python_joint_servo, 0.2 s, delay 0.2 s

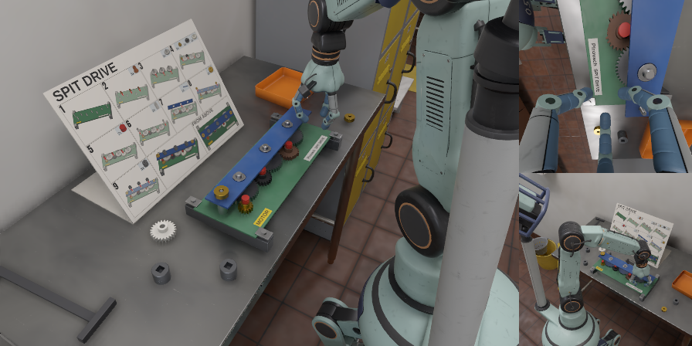R joints 39 -1 117 8 56 -10, 282 -225 958, -1 -1 -100, 84 -54 0, 43, tips 0 -30 146, 26 15 147, -26 15 146. Torso joints 164. Base. Camera 9 547 1499, 36 -65 -67, -87 -50 1
arm.servo_j([0.679, -0.024, 2.046, 0.137, 0.974, -0.173])
arm.gripper.move(0.043)
arm.move_thumb(0.000, -0.030, 0.146)
arm.move_index(0.026, 0.015, 0.147)
arm.move_middle(-0.026, 0.015, 0.146)
torso.move(0.164)
base.move(0.000, 0.000, 0.000)

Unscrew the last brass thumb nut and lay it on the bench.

arm.servo_j([0.421, -0.131, 2.106, 0.090, 1.001, 0.619])
